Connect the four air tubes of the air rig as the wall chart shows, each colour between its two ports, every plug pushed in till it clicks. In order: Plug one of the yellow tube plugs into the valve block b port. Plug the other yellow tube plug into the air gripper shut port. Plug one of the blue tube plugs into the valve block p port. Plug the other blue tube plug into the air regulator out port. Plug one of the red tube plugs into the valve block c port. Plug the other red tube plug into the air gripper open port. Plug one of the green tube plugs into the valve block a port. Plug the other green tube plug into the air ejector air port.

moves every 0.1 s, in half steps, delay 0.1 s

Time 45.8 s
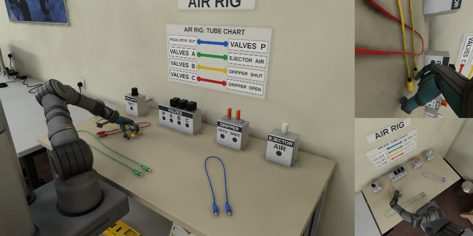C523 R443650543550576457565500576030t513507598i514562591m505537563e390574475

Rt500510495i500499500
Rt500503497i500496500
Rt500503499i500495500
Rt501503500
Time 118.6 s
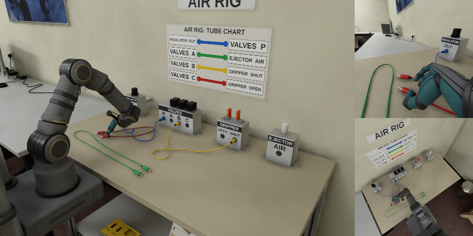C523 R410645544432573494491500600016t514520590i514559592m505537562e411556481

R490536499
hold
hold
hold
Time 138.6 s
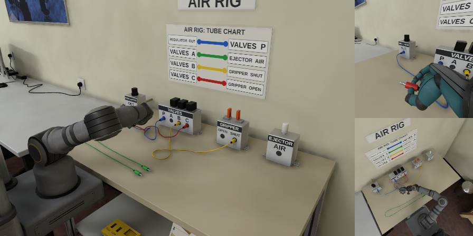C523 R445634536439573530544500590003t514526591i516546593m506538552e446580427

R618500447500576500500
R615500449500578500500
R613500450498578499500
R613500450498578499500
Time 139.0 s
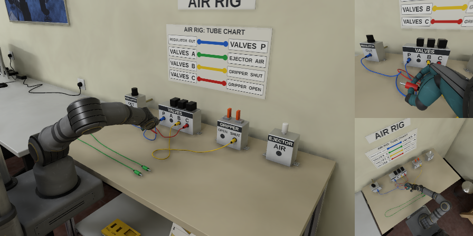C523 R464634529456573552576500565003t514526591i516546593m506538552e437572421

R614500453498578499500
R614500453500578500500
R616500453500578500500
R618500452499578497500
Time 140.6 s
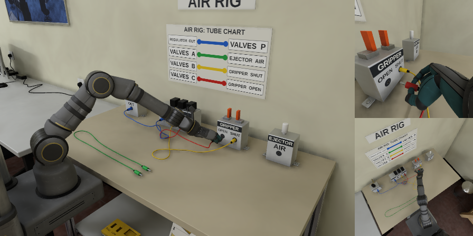C523 R537639507543573553577500437003t514526591i516546593m506538552e432565474

R513518519
R505508510
hold
hold
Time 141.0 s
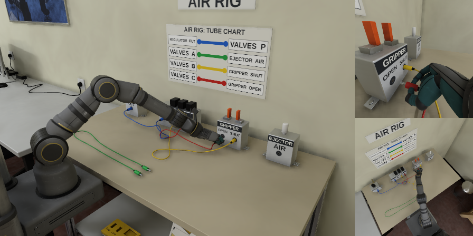C523 R539642510543573552577501436003t514526591i516546593m506538552e435569476

hold
R504498508493502502500
R508496513487506506500
R512496516486506510500
R512498516488506511500
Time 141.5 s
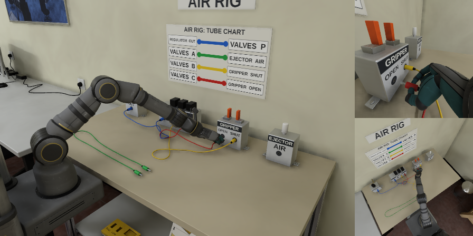C523 R540642511543575550576499435003t514526591i516546593m506538552e436570476

R510498514
R508498513
R509498511
R507498511
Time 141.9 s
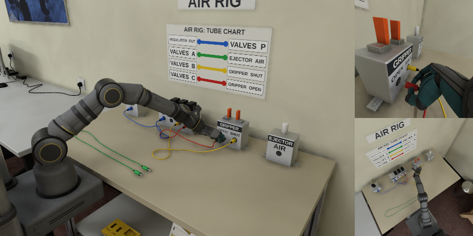C523 R541642513541579545574500433003t514526591i516546593m506538552e439573474

R508500509
R508500509
R509500511
R508500515
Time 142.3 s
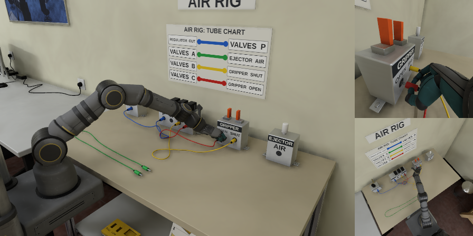C523 R543642515541579545574500433003t514526591i516546593m506538552e440574474

R509500518t504520487i505479482
R508502520
R510500520
R512500521
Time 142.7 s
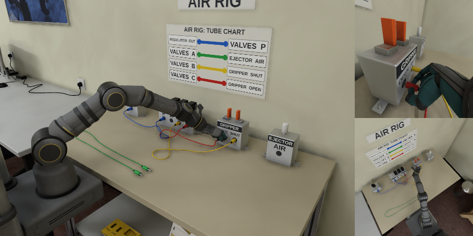C523 R544642516541579545574499433003t514526591i515546593m506538552e441576475

R512500523
R512502523
R508502520
R508502520
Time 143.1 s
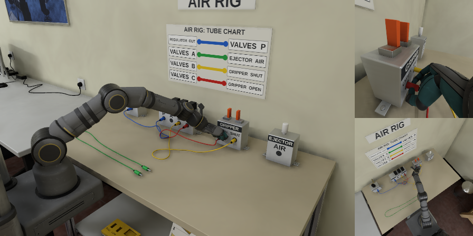C523 R545642517541580545574499433003t513527590i515546593m506538552e442578475

hold
hold
hold
R504502508
R502500501
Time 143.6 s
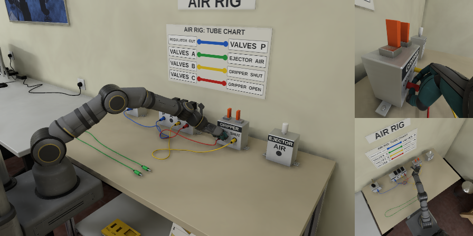C523 R545642518541579545574499433003t512527590i515547593m506538552e442579476

R499500497
R497500497
R497500497
R498500499
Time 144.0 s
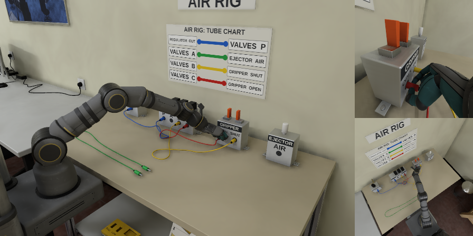C523 R545642517541579545574500433003t513527591i515546593m506538552e442577475

R501500503
R504500506t502516491i504483488
Rt500506497i501493496
R504500506t500499500i500501500
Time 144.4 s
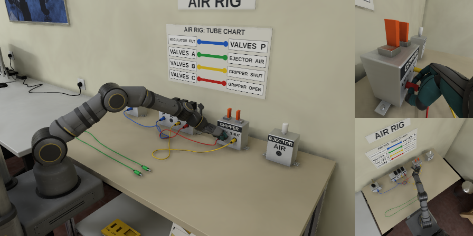C523 R545642517541579545574500433003t514526591i515546593m506538552e442577475

Rt501498500
Rt501498500i500501500
Rt501497500i500502500
Rt500494500i499507499m500500502
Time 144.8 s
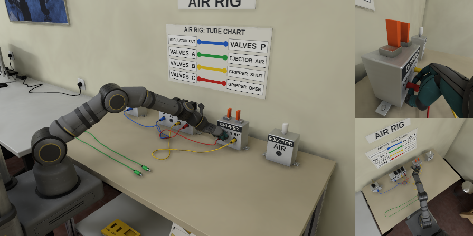C523 R545642518541579545574500433006t513525591i515548593m506538552e442578475

Rt500490501i499513498m500499505
Rt500495500i499509499
Rt500501500m500500505
Ri499500500m500500502
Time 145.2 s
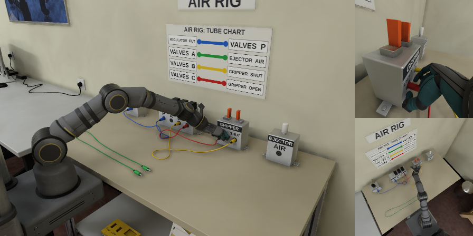C523 R545642518541579545574500433019t513516591i514559591m506537556e442578475

R497498501i500499500m500500503
R495492503m499500503
R490478497m499500504
R486462491500502500500m500500505
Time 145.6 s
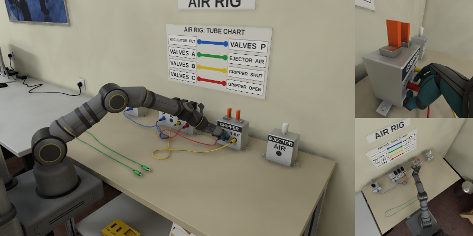C523 R545642518541579545574500433016t514519591i514559592m506537558e442578475

R471444478500508500500
R449434469500516500500m500500501
R414444460501532498500m500500499
R383462452503546499500
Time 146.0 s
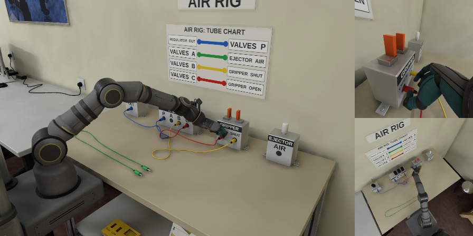C523 R541635516542579544572500431015t514520591i514559592m505537564e438571473

R363480448503562497500
R358488446503570497500
R361492449501576496500
R367494451501578498500
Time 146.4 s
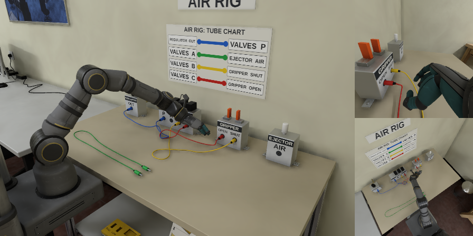C523 R523630508554578532551500414015t514520591i514559592m505537562e425559474

R372494455499578497500
R376494456499578497500
R377494458499578497500
R377494458499578497500e476496517
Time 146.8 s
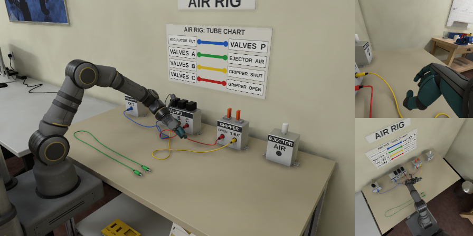C523 R503628499564576509512501401015t513520591i514559592m505537562e418555475

R376494456499580497500
R374494455497578497500
R370502454497576497500
R372514453496572499500
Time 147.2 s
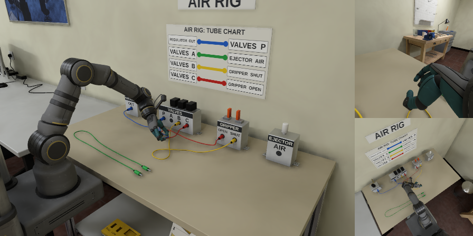C523 R483627492564575482472501404015t513520591i514559592m505537562e414554476

R386534457498562499500
R405554463498552499500
R428562470498538499500
R446558478497526501500
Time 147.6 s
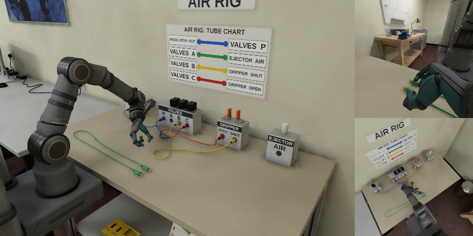C523 R465631484555573461441501419015t513520591i514559592m505537562e412553476

R466540487
hold
hold
hold
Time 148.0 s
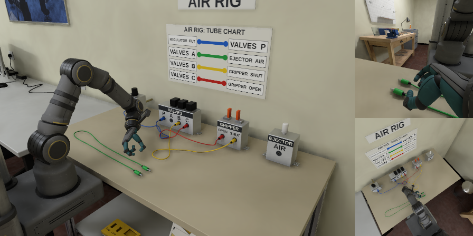C523 R458639481550573454432500426015t513520591i514559592m505537562e413555478

hold
R513508487
R524518476
R540532460
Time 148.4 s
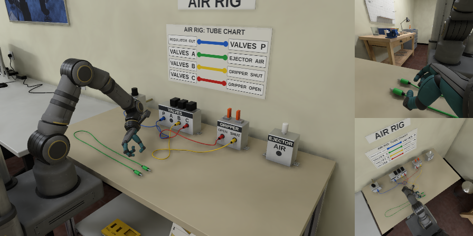C523 R458639481550573454432500426015t513520591i514559592m505537562e414555478

R549542453
R545550458
R533552469
R518546483
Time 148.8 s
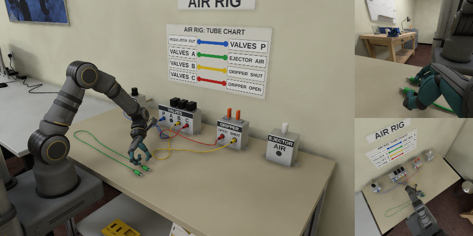C523 R465646474550573454432500427015t513520591i514559592m505537562e418557479

R509534492
R503520497
hold
hold
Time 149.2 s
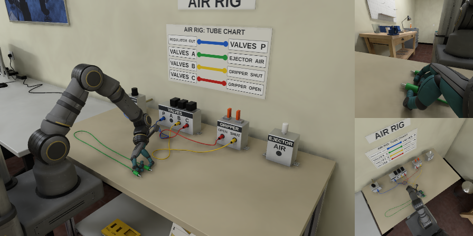C523 R466651473550573454432500427015t513520591i514558592m505537562e421560481

Rt501503500i500497500
Rt501505500i501495500
hold
Rt500499499i501495500
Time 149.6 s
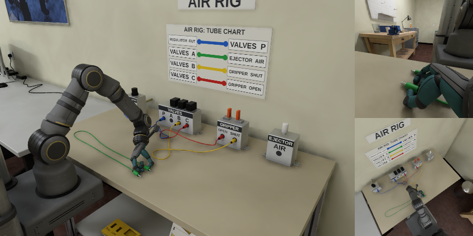C523 R466652473550573454432500427011t514522591i515555592m505537562e421561481

Ri500495500
Ri500495500
Ri501495500
Ri501495500
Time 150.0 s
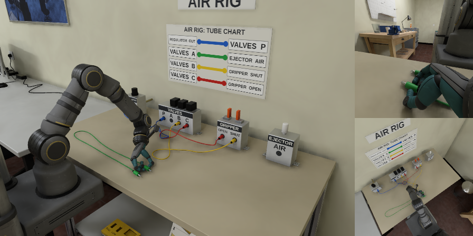C523 R466652472550573454432500427010t514521590i515550592m505537562e421561481

Ri501495500
Ri500495499
Rt500505499i500496497
Rt501514495i502490492m500500498
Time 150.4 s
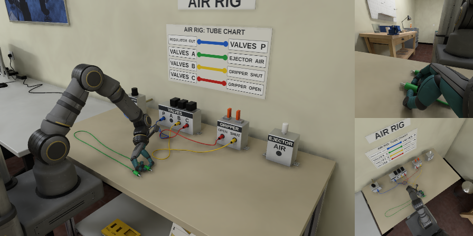C523 R466652472550573454432500427008t514520590i516544592m505537562e421561481

Rt502521491i504484487m500500497
Rt502521489i504482485
Rt503522488i505480484m500500497
Ri505479483
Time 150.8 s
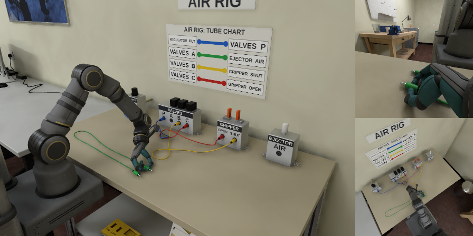C523 R466651473550573454432500427004t514525591i516545592m505537560e421560481

Rm500500497
hold
hold
R501484509t502520487i505478481m500500498
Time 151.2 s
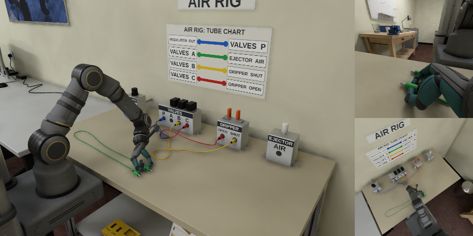C523 R466651473550573454432500427004t515526591i515546593m505538557e421560481

R503464518500498500500
R504438533500490500500
R505422544500480500500m500500498
R508416561500466500500
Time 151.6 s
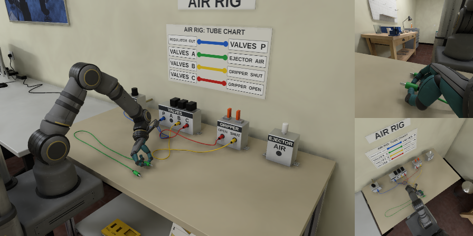C523 R467647475550573455433500426003t514526591i516546593m505538555e419559480

R508422578500452500500
R511444598500440500500
R511466609500432500500
R512484613500428500500
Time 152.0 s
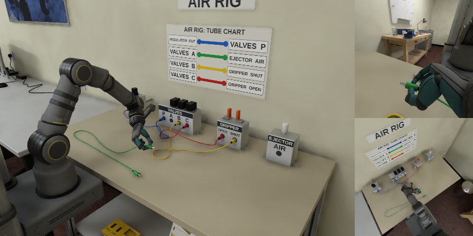C523 R468635488560574470455500411003t514526591i516546593m505538554e413555478

R514494614500426500500
R513498609500424500500
R514500607500424500500
R513500605500424500500
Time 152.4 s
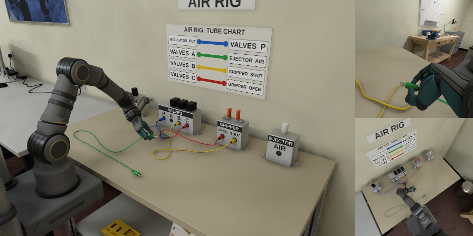C523 R470633507567574495493500400003t514526591i516546593m505538554e410555480

R513500603502424501500
R514500605502424501500
R518498609502424501500
R519498617500424500500
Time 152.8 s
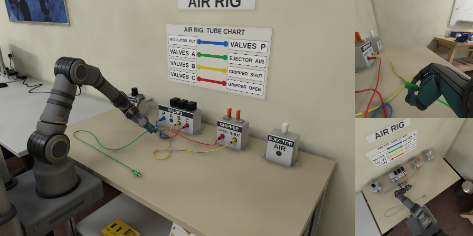C523 R472634522565574519528500404003t514526591i516546593m505538554e408554480

R522500622500426500500
R525510617500432500500
R532522605502442501500
R534534584502456501500
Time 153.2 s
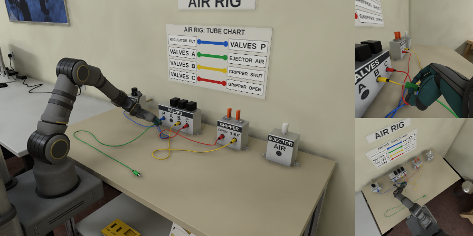C523 R475634544550574544566500425003t514526591i516546593m505538554e409555482

R536540564502470501500
R534540545
R530534531
R519522519
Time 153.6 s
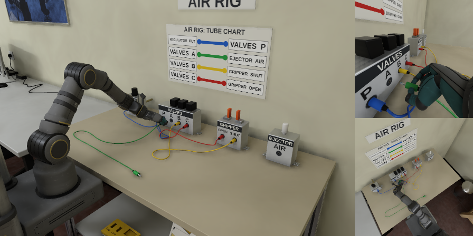C523 R480640554542574552577500437003t514526591i516546593m505538554e413560486

hold
hold
R502500501
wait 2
R506498506495504503500
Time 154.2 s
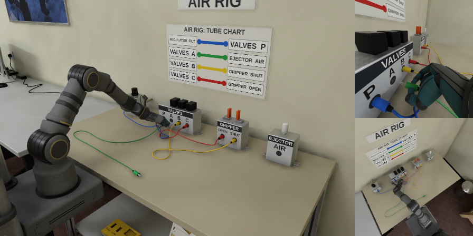C523 R481642556542574552578500437003t514526591i516546593m505538554e414563489

R509498511492506506500
R514498515491508508500
R514500515494508506500
R515498513
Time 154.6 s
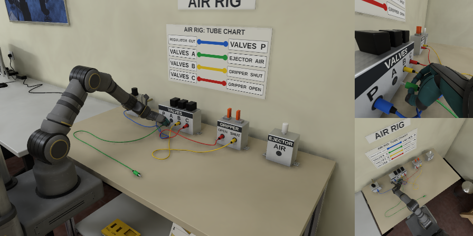C523 R482642558542577549576500435003t514526591i516546593m505538554e416565490

R511500512
R509498511
R510498509
R510498509
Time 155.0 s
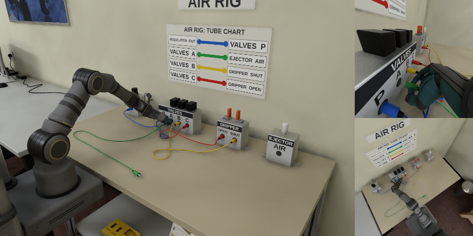C523 R484642560542578547575500433003t514526591i516546593m505538554e417567492

R510498509
R507500511
R508500513
R510500516
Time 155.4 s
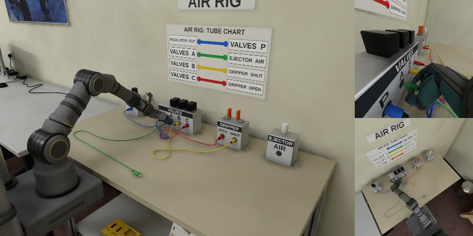C523 R485642561542578547575500433003t514526591i516546593m505538554e418568493

R511500518
R511500518
R512500521
R512502521
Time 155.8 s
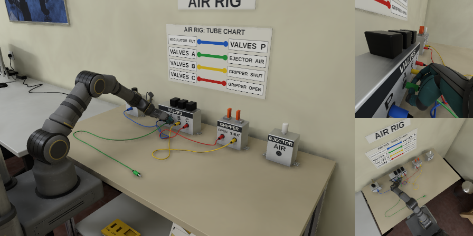C523 R486642562542578547574500433003t513527591i516546593m505538554e418570494

R512500521
R510502516
R509502518
hold
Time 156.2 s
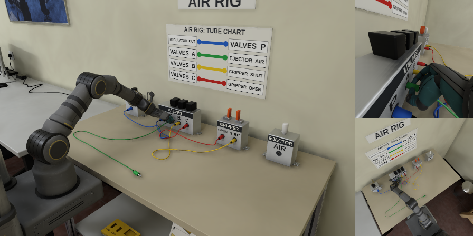C523 R487642564542578546574500433003t512527590i515547593m505538554e419572494

R510502516
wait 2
R504500506
R501500498
R497498495
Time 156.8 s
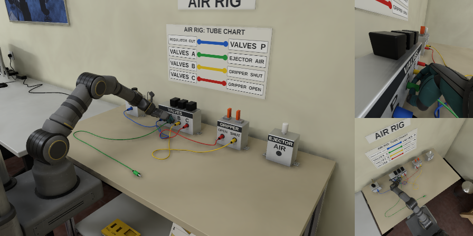C523 R487642564542578547574500433003t511527590i515547593m505538554e419572495

R496498494
hold
hold
R501498503
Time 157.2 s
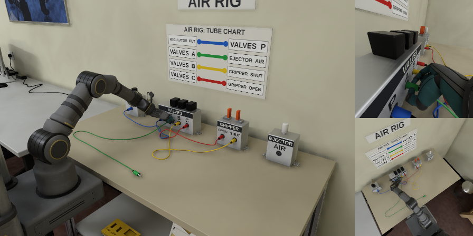C523 R487642563542578547574500433003t513527591i516547593m505538554e419570494

R503498505t503516492i504482487m500500499
Rt501506497i501493496m500500499
Rt500499500i500501500m500500501
R503500503t500498500m500500501
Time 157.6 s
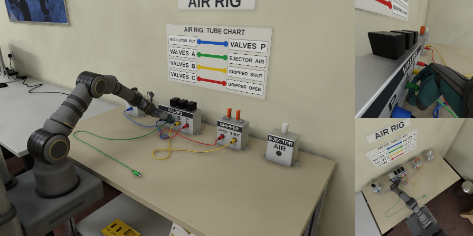C523 R487642563542578547574500433003t513527591i515547593m505538553e419571494

R503500503t500498500i500501500
Rt501497500i500501500
Rt501494500i500506499m500500501
Rt501491501i499513498m500499504
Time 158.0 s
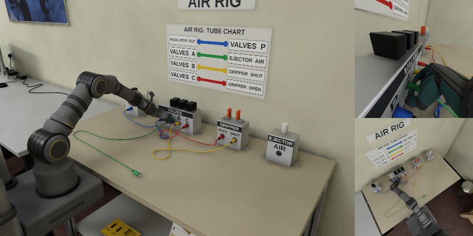C523 R487642564542578547575500433008t513523591i515550594m505538554e419571494

Rt501496500i499510498m500500505
Rt501500500i499505499m500500505
Rm500500505
R498496499t500501499i500499500m500499504
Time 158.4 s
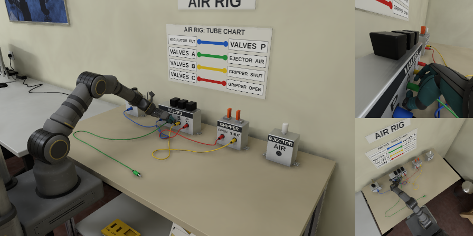C523 R487642564542578547575500433017t514519591i514560592m505537559e419571494

R496492501m500500504
R494484498t500501500
R492472493
R489458488
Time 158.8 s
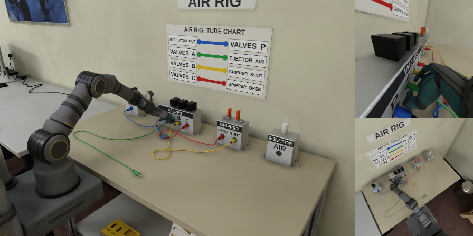C523 R486640564542578547575500433016t514520590i514559592m505537563e418570494

R487446481
R481436475m500500499
R473432466
R470436461
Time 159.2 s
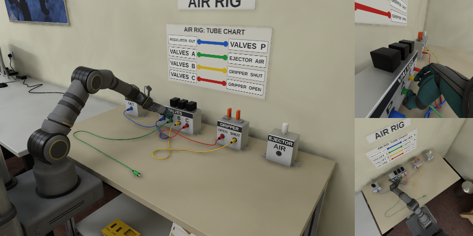C523 R484632561542578547575500433015t514520591i514559592m505537563e416565490

R470446461
R480464470
hold
hold
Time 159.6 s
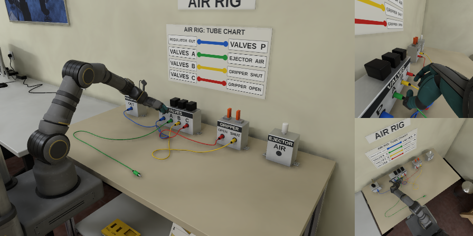C523 R480624556542578547575500433015t514520591i514559592m505537562e413558483

hold
hold
B500497500
B500487500
B500473500
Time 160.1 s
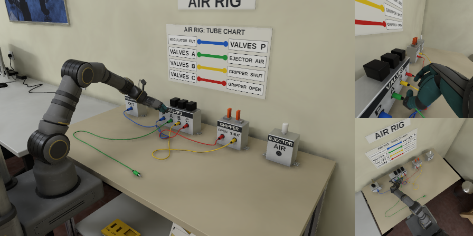C523 R479624555542578547575500433015t514520591i514559592m505537562e412557482

B500458499
B500447499
B500439499
B500435499
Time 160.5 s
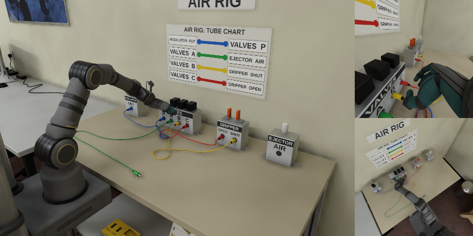C523 R491624546542578547574500433015t514520591i514559592m505537562e424557473

B500435499
B500439499
B500447500
B500459500
